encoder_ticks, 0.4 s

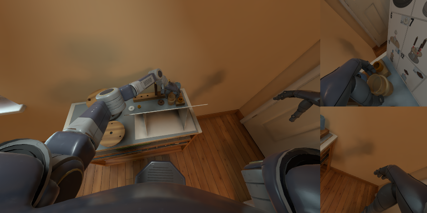R joints 86 57 -37 83 61 -95 -30, 392 -572 300, 0 0 -100, 100 0 0, 96, tips 15 -12 123, 21 106 124, 4 106 125, -13 107 122, -28 104 102. L joints -4 66 -74 26 99 -54 -62, 609 -70 95, 0 0 -100, -21 98 0, 62, tips 15 -9 125, 23 -85 126, 7 -85 125, -10 -40 66, -21 -39 59. Torso joints 655. Base. Head 2 57. Camera 104 0 723, 55 2 -84, 3 -100 0
3026,2697,1626,2989,2740,963,1710,96,15,-12,123,21,106,124,4,106,125,-13,107,122,-28,104,102,1999,2803,1207,2345,3175,1437,1337,62,15,-9,125,23,-85,126,7,-85,125,-10,-40,66,-21,-39,59,655,0,0,2048,2070,2691

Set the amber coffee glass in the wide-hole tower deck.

3026,2697,1627,2989,2740,963,1710,96,15,-12,123,21,106,124,4,106,125,-13,107,122,-28,104,102,2000,2804,1208,2343,3175,1436,1335,54,15,-12,125,23,-81,126,7,-80,125,-10,-40,66,-21,-39,59,655,0,0,2048,2070,2691
